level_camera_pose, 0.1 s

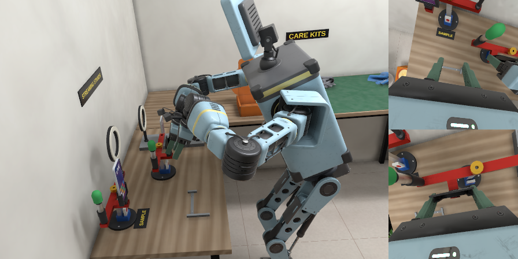R -173 715 1217, -44 90 1, 0 -1 100, 79. L -124 638 1037, -45 89 0, 0 0 100, 46. Base. Camera 1703, -4 47 88, 100 9 0
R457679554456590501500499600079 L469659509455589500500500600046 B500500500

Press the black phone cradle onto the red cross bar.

R457678554457590501500499600070
